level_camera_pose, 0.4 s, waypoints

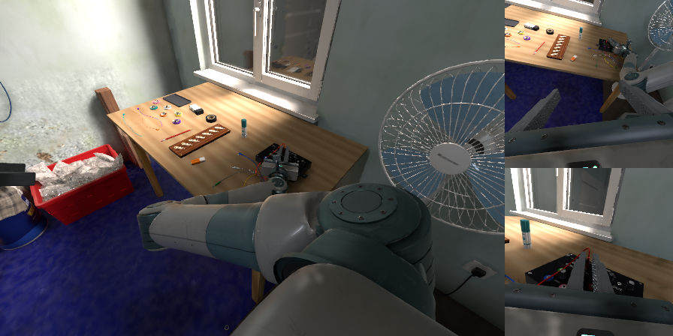R 135 523 690, 23 9 97, 97 1 -23, 14. L -470 291 302, 59 57 57, 80 -30 -53, 128. Camera 585, 0 67 74, 100 0 0
R534631422523509597597501477014 L382573325559557557580470447128

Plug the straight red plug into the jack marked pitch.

R531624413526529592596501473025
